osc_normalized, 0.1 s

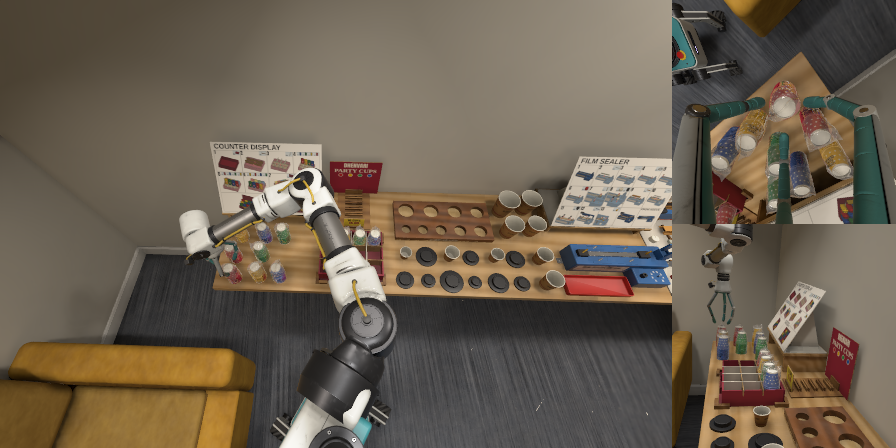R 595 -244 128, 0 0 -100, 76 -65 0, 61, tips 0 -37 199, 32 19 199, -32 19 199. Base. Head -59 60. Camera 11 -66 1211, 26 -43 -86, -86 -52 0

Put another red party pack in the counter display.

[-0.001, 0.003, -0.064, 0.000, 0.000, 0.000, 0.29, 0.000, 0.000, 0.000, 0.000, 0.000, 0.000, 0.000, 0.000, 0.000, 0.000, 0.000, 0.000, 0.000, 0.000]
